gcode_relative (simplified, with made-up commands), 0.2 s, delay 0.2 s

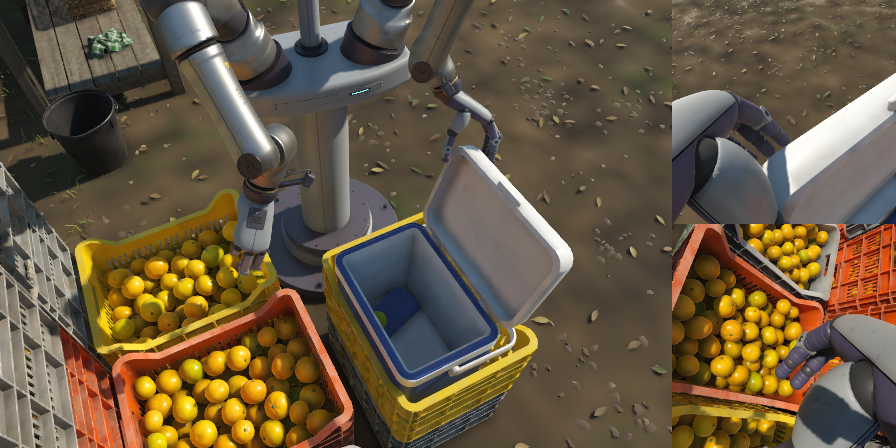R 494 -281 746, -39 -28 -88, 90 -34 -29, 66, tips 16 10 137, 26 92 138, 5 92 138, -11 31 88. L 415 247 762, 45 -22 -87, -17 -97 16, 89, tips 16 1 137, 27 -104 138, 6 -105 138, -17 -105 134. Camera 1134 -257 1626, -58 15 -80, 29 96 -3

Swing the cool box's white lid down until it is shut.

T1 G91 G1 X-0.6 Y-2.2 Z0.8 A0.0 B0.0 C0.0 S65.8
T2 G91 G1 X0.0 Y0.0 Z0.0 A0.0 B0.0 C0.0 S89.3
